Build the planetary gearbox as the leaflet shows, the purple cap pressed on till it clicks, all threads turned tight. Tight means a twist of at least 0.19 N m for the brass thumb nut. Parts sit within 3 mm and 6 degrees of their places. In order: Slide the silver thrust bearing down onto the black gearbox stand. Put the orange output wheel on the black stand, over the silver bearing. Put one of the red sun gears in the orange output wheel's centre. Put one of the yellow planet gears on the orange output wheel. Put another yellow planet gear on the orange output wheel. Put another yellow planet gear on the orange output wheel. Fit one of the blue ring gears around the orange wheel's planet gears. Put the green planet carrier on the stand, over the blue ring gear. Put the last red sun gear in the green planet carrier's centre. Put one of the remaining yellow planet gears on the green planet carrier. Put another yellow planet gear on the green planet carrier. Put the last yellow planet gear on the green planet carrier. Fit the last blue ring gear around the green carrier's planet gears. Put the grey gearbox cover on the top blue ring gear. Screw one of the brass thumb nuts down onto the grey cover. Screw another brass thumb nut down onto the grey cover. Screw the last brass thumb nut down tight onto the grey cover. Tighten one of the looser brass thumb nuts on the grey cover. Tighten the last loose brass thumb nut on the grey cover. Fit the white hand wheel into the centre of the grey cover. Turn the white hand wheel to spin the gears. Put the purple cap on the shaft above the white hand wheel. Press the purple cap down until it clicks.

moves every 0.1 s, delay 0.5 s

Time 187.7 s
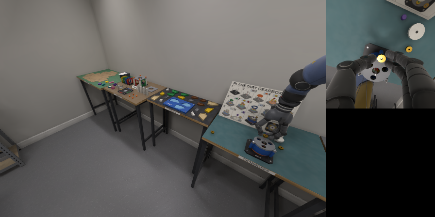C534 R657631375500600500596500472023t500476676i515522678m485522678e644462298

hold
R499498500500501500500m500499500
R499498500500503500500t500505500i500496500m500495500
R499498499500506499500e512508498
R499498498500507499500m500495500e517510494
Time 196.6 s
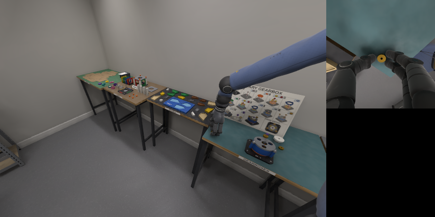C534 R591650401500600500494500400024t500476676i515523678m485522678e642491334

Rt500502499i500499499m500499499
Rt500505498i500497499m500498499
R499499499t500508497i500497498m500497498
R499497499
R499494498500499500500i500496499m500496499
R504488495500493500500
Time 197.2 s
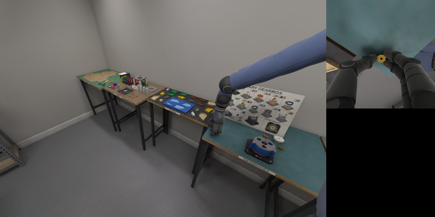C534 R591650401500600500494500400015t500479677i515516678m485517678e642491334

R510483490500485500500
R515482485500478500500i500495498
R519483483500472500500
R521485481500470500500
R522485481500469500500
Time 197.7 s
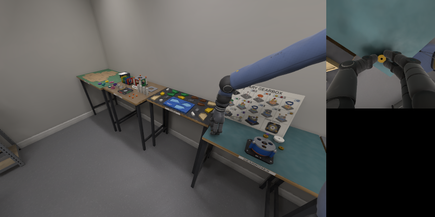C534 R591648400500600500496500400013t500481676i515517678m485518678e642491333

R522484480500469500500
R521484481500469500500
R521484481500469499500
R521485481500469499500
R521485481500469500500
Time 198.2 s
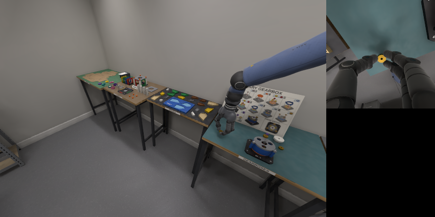C534 R601640392500600500543501410013t500481676i515516678m485518678e647483322

R521485480499469500500
R521484480499469499500
R521484482500470499500e515500473
R521487482500470500500e519506472
R522492480500469500500t500505499i500496499m500495498e509499478
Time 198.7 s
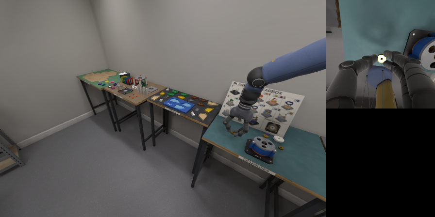C534 R613632382500600501586501449013t500481676i515516678m485518678e652475307

R521495481500469499500
R519497482500470499500
R514503486499478500500
R509509491499488500500
R504508496500495499500
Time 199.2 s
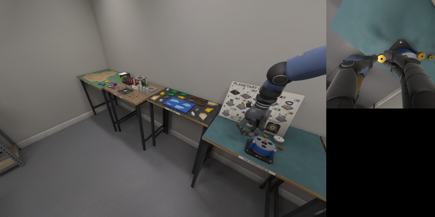C534 R626625372499600501600501505013t500481676i515516678m485518678e657471291

R501502499500498499500
hold
hold
R498499498
R498501499501500500500
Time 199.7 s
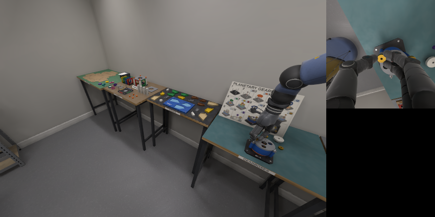C534 R634628365500600500590500544013t500481676i515516678m485518677e658469284

R498503499
R499503499
R499503499
R499503499500504500500
R499501499500520500500
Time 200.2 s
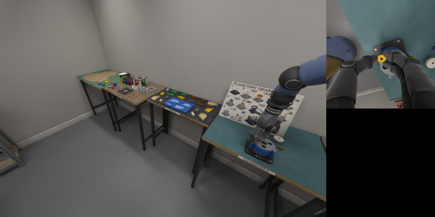C534 R634628365500600500589500545013t500481676i515516678m485518677e658469285

R499499499500538500500
R499499500500546500500
R499499500500548500500
R499499500500548499500e511514499
R499499500500548499500
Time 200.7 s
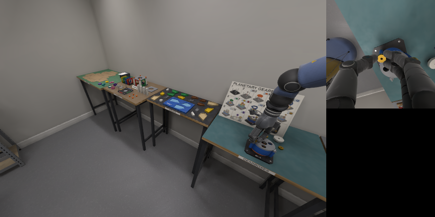C534 R634631365500600500592500539013t500481676i515516678m485518677e659471285

R499499500500548500500
R499498499500548500500
R500498499500548500500e509513500
R499499499500547500500
R499498499500547499500
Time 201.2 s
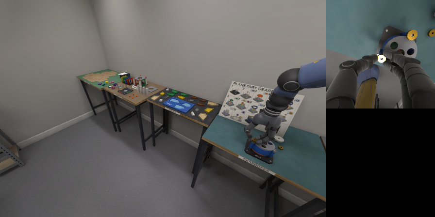C534 R634631366500600501589500454013t500481676i515516678m485518677e665478283

R500499499499547500500
R499499499499548500500
R499498499500548500500
R499498499500548499500
R499498498500548499500e508514499
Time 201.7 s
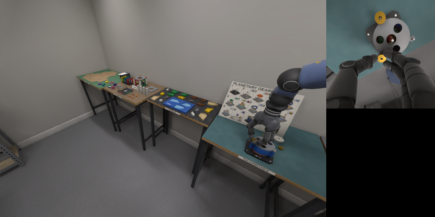C534 R634631366500600501519501402013t500481676i515516678m485517677e671484281

R499499498500547500500
R499499498500547500500
R499498498500548500500
R499498499500548500500e507514499
R498499499499547500500
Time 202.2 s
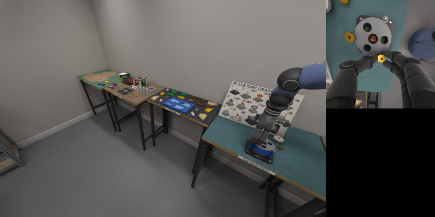C534 R635631366500600500433500425013t500481676i515516678m485517677e676492280

R498498499499548500500
R498498499500548500500
R498498498500547500500
R498498498500547499500e506513498
R498499499500547499500
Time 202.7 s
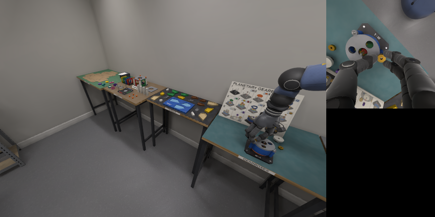C534 R635631366500600500400500507013t500481677i515516678m485517677e681499277

R498498499500547500500
R498498499500548500500
R498498499500548500500e505513500
R498498499500548500500
R497498499500546500500
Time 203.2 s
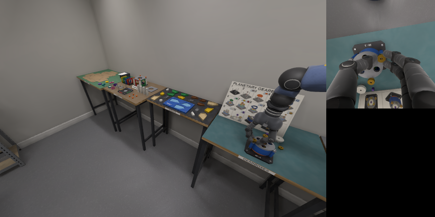C534 R634631365500600500444500583013t500481677i515516678m485517677e684507276

R498498499500531500500
hold
R499498499500502500500
hold
Ri500497499m500497499
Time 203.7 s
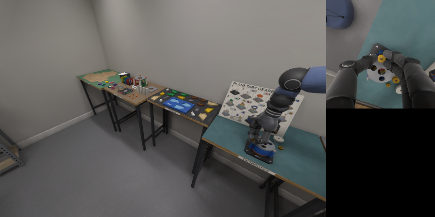C534 R634631365499600501531500595013t500481677i515516678m485517677e687513275

R499498499500497500500t500502499i500499499m500499499e497494501
R499498500500494500500t500499500i500501500m500501500e495487502
R499498500500480500500t500498500i500502500m500502500
R500499499501462500500t500497500i500503500m500503500e495489501
R501499499501454500500t500497500i500503500m500503500
R500498499501452500500m500502500
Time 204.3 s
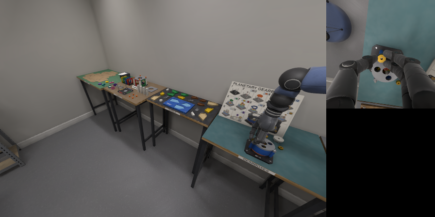C534 R634631365499600501549500587013t500481677i515516678m485518677e688516275

R500498499500452500500i500503500m500500501
R500498499500452500500
R500498499500452500500m500500501e495489502
R500498499501453500500
R499498500501453500500m500501500
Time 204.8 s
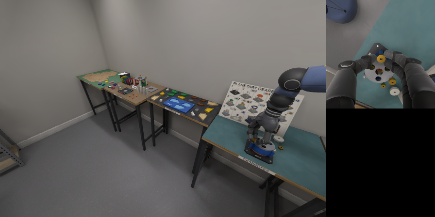C534 R634631365499600500501500600020t500478677i515519678m485521677e685508276

R500498500501452500500e493488503
R500498500500452500500
R499498500500452500500
R499499500501452500500
R499499499501452500500
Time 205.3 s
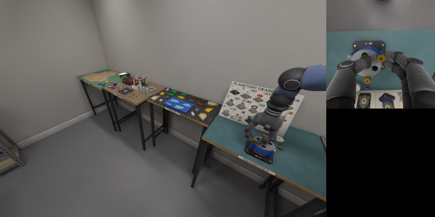C534 R635631365500600500421500562022t500477677i515522678m485521678e682501277

R499498499500452500500e492489505
R499498500500452500500
R498498500500452501500
R498498499501452501500e492488503
R499498499501452500500
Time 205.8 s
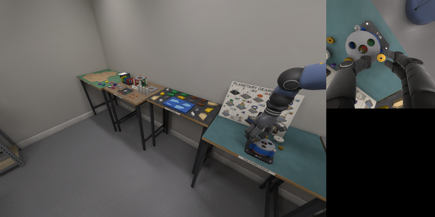C534 R635631366500600500403500475023t500477677i515522678m485522678e678494279

R499498499501453500500
R498498499500452500500
R498498499500452500500
R498498499501452501500e490490504
R499499498501452501500
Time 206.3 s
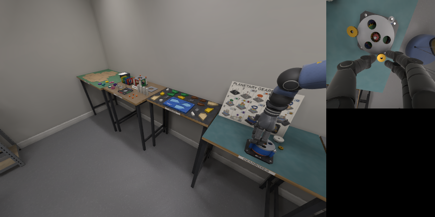C534 R634631366500600500461500408023t500477677i515522678m485522678e672486281

R499498498500452500500
R499498498500453500500
R499498499501452500500
R499498498501452501500e490490505
R499498497500453501500
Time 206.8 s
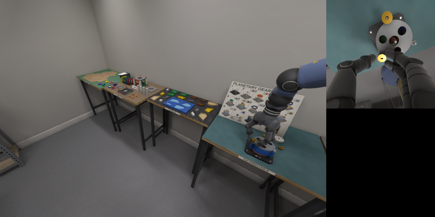C534 R634631366500600500549500413023t500477677i515522678m485522678e667479283

R499498498500452500500
R500499498501453500500
R500498498501465500500
R499498498500484500500
R499498499
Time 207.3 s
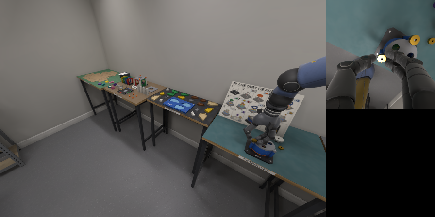C534 R634631366500600500599500486023t500476677i515522678m485522678e660472286

hold
Rt500501500i500499500m500498500
R499499499500502500500t500506500i500495500m500494500
R499499499500505500500
R500498500500507500500t500506500i500495500m500494500
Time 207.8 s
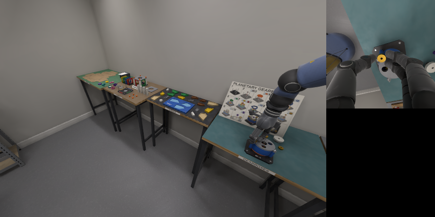C534 R634631365500600500585500552023t500477677i515522678m485522678e655467288

R500498500500507500500t500500499i500495500m500499500
R499498500500517500500t500505498i500498499m500497498
R499498500500534500500t500509496i500497498m500495497e510510498
R499499500500545500500t500512496i500495498m500492497
R499499500500548499500i500495498
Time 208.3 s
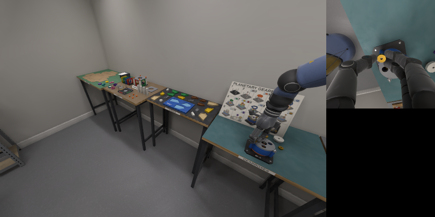C534 R634631365500600500587500549016t500480677i515519678m485519679e655468288

R500498500500547499500
R500499500500547499500m500492497
R500499499500547499500e512514497
R500498499500548500500
R500498499500548500500
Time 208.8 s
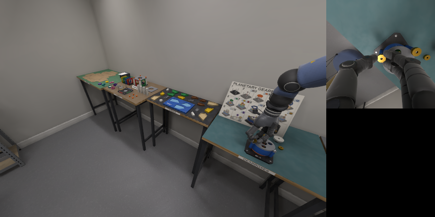C534 R634631366499600500600501503013t500481676i515516678m485517678e659471286

R500499499500548500500e511514499
R500498499499547499500
R499498499499548499500
R500499499500547500500
R500499498500548500500
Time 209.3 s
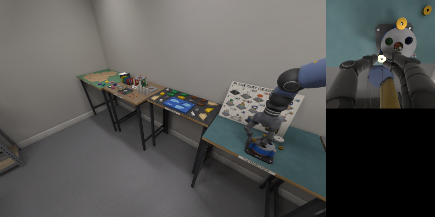C534 R634631366500600500564501423012t500482677i515516678m485517678e666478283

R499498498500547500500
R499499498499548499500e509514499
R499499498499548499500
R498499499500547500500
R498499498500547500500
